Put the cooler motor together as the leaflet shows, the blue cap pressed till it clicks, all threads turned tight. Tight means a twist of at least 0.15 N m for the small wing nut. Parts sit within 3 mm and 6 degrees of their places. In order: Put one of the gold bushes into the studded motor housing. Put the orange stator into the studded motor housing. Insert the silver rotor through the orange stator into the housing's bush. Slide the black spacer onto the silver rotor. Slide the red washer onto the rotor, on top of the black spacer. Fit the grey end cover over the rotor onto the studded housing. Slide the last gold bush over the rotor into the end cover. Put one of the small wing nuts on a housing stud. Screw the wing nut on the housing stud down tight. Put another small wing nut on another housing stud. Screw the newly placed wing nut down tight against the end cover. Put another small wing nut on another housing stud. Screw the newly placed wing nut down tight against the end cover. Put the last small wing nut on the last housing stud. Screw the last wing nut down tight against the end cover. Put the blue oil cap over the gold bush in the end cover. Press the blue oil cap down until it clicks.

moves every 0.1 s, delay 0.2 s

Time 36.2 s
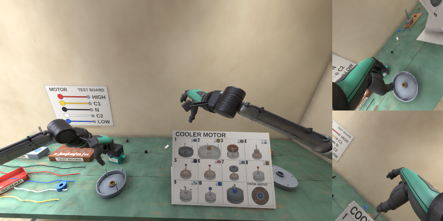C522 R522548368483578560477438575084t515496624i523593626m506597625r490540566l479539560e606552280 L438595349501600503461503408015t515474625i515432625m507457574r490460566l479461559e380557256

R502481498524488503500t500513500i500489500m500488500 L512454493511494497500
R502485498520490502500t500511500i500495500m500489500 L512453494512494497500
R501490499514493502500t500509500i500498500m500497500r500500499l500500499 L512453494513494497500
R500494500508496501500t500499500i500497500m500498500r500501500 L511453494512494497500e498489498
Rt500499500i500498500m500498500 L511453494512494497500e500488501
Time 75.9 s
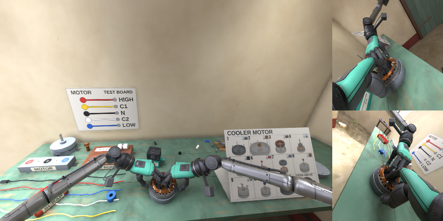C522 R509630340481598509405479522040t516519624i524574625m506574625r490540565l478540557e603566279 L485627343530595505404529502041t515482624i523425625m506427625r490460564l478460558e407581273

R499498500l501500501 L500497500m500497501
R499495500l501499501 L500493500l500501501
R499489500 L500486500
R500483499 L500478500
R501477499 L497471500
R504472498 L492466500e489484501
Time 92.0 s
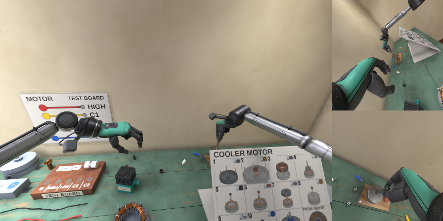C522 R573598386500600500508500600000t516536625i516556626m507545563r490543556l478542551e603552282 L467574343535591522415541467041t515481624i523425625m506426625r490460566l478461560e384562259

R485458488500492500500 L484451496503478493500
R481461486500491500500 L484452497502478494500
R476467485500490500500 L486454497502480494500
R472473485500490500500 L488458497502482494500
R468481484500490500500 L490468498502486495500
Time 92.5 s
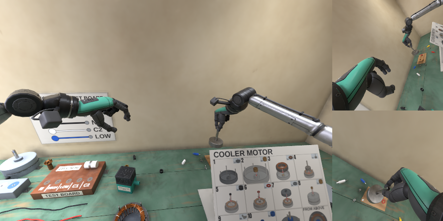C522 R566578381500600500495500600000t516536625i516556626m507545563r490543556l478542551e604547282 L459548343533585540440552439041t515481624i523425625m506426625r490460566l478461560e377552250

R464486484500490500500 L494480499501491497500
R461492483499490500500 L497491499500496499500
R459495483499490500500t502530486i506470484e493497506 L499496499
R457497483500490500500e492497507
R458496482500490500500e491499507 Le499498498
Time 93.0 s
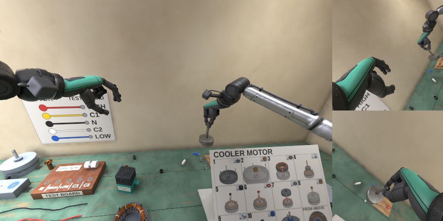C522 R548570373500600500476500597000t516536625i516556626m507545563r490543556l478542551e602545283 L454533342529582549458557429041t515481624i523425625m506426625r490460566l478461560e376548249

R459496481500490500500e489500508 L500499498
R460496480500491500500e490499507
R461498478500491500500e489499508
R463497476500490500500e490500507
R465496473500490501500e493499505
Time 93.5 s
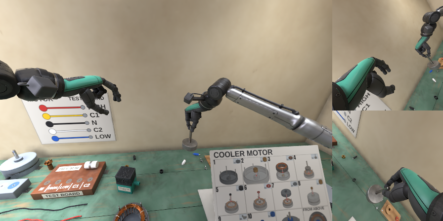C522 R525570364501600500459500591000t516536625i516556626m507545563r490543556l478542551e597545288 L454533342529582549458557429041t515481624i523425625m506426625r490460566l478461560e376547249

R467497469500490501500e494499504
R470497467500490500500e494500504
R471496466500490500500e493499504
R470497465499490500500e492499505
R470496466499490500500e490498506
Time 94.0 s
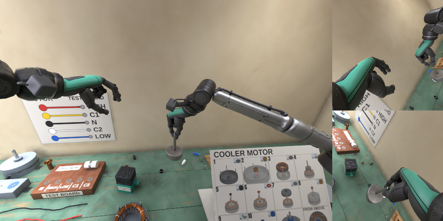C522 R507570349500600500443500582000t516536625i516556626m507545563r490543556l478542551e593545290 L454533342529582549458557429041t515481624i523425625m506426625r490460566l478461560e376547249

R470498466500490500500e490499506
R470497466500490500500e487498507
R471497465500490500500e484499508
R471498466500491500500e484499508
R472502468500491500500e482500508
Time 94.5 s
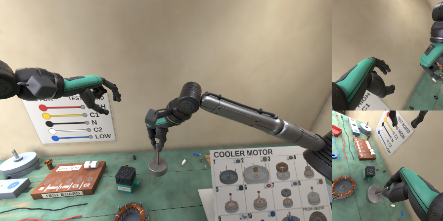C522 R490570331500600500428500570000t516536625i516556626m507545563r490543556l478542551e588544294 L454533342529582549458557429041t515481624i523425625m506426625r490460566l478461560e376547249

R473506471499490500500e483501507
R474513474499490500500e485505506
R476518477500490500500e486508505
R480523481500491500500e488512504
R483524485500492500500e489513503
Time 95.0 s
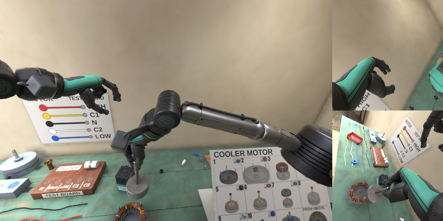C522 R475574315501600500417501556000t515536625i516556626m507545563r490543556l478542551e579545298 L454533342529582549458557429041t515481624i523425625m506426625r490460566l478461560e376547249

R486522489500494500500e491512503
R489517492500495501500e494509501
R494512495e497506500
R497504497500498500500
R499501497500499500500
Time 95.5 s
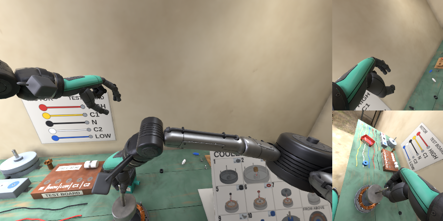C522 R466588308501600500410501544000t515536625i516556626m507545563r490543556l478542551e573552299 L454533342529582549458557429041t515481624i523425625m506426625r490460566l478461560e376547249

R500498499
hold
hold
hold
R500496499
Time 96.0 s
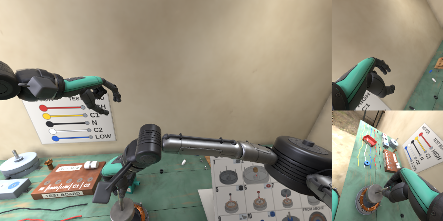C522 R465590307500600500409500542000t515536625i516556626m507545563r490543556l478542551e572553299 L454533342529582549458557429041t515481624i523425625m506426625r490460566l478461560e376547249

hold
L500499498
hold
hold
hold
